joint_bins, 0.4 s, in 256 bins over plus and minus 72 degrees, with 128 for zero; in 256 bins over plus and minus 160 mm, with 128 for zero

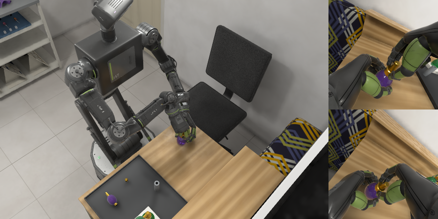R joints 63 6 -85 97 24 -99 96, 464 61 88, 5 3 -100, 98 -19 4, 22, tips 15 28 124, 24 65 125, 6 65 125, -10 43 56, -22 42 51. L joints 1 27 -27 108 30 -29 67, 466 65 44, 22 -85 -48, -97 -26 1, 48, tips 15 -14 124, 21 -75 125, 5 -78 125, -11 -77 122, -28 -74 109. Torso joints 444. Base. Camera 945 -609 1332, -42 45 -79, 72 70 2

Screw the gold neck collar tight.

143 101 116 83 167 102 201 18 128 127 128 129 130 129 128 130 129 128 128 128 128 128 128 128 128 128 128 128 128 128 88 128 128 128 128 128 128 128 128 128 128 128 128 128 128 128 128 128 128 128
